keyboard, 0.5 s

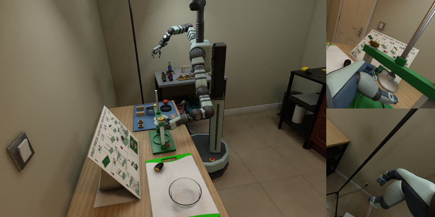R -93 375 1892, -7 99 -9, -100 -7 -1, 40, tips 12 13 104, 20 66 105, 6 66 105, -8 34 55. L -50 552 915, -87 25 42, 44 -1 90, 48, tips 12 3 105, 13 -78 107, 6 -38 58, -8 -34 55. Base. Camera 1529, -3 45 89, 100 7 0

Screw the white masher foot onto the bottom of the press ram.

R> a1 x1 L> a1 x1 middle -1 1 4
